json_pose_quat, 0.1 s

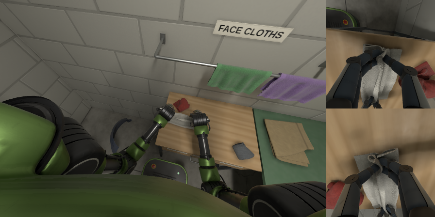R 481 -121 828, 4 -1 -100, -100 4 -4, 0, tips 0 -10 145, 12 5 147, -12 6 147. L 487 73 827, 6 0 -100, 100 3 6, 4, tips 0 12 145, 12 -9 147, -12 -9 147. Base. Head 14 60. Camera 97 16 1637, 48 12 -87, 24 -97 0
{"right": {"position": [0.481, -0.121, 0.828], "rotation": [0.010, -0.692, 0.722, -0.016], "gripper": 0.000, "thumb": [0.000, -0.010, 0.145], "index": [0.012, 0.005, 0.147], "middle": [-0.012, 0.006, 0.147]}, "left": {"position": [0.487, 0.073, 0.827], "rotation": [0.022, 0.696, 0.718, 0.023], "gripper": 0.004, "thumb": [0.000, 0.012, 0.145], "index": [0.012, -0.009, 0.147], "middle": [-0.012, -0.009, 0.147]}, "base": [0.000, 0.000, 0.000], "head": [0.243, 1.046]}

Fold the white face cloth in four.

{"right": {"position": [0.481, -0.121, 0.827], "thumb": [0.000, 0.017, 0.129], "index": [0.012, -0.017, 0.135], "middle": [-0.012, -0.016, 0.135]}, "left": {"position": [0.485, 0.073, 0.829], "gripper": 0.015, "thumb": [0.000, 0.018, 0.146], "index": [0.012, -0.017, 0.147], "middle": [-0.012, -0.017, 0.146]}}
